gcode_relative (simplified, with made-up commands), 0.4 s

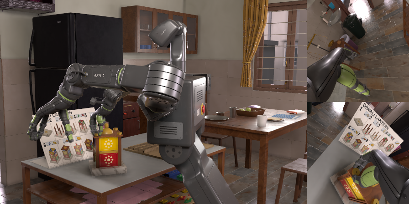R 466 -192 208, 0 1 -100, 89 -45 0, 16, tips 14 31 124, 24 63 125, 5 62 125, -10 42 56, -22 42 51. L 313 399 326, 1 0 -100, -100 0 -1, 96, tips 15 12 123, 21 -106 124, 4 -106 125, -13 -107 122, -28 -104 102. Base. Camera -313 1326 574, 31 -94 -12, -95 -31 1

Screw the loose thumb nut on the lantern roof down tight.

T1 G91 G1 X-0.2 Y0.2 Z-0.3 A0.0 B-0.4 C-50.1 S0.8
T2 G91 G1 X0.4 Y0.4 Z-0.3
